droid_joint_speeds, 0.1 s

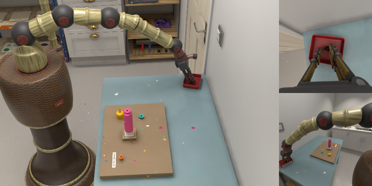R joints -51 71 18 38 0 29 -163, 607 706 35, 26 31 -91, 58 -81 -11, 26. Torso joints 341. Base. Camera 1429 -667 1275, -52 56 -65, 76 65 -4

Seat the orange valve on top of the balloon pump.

[0.00, -0.08, 0.02, 0.05, 0.00, 0.01, 0.00, 0.80, 0.000, 0.000, 0.000, 0.00]
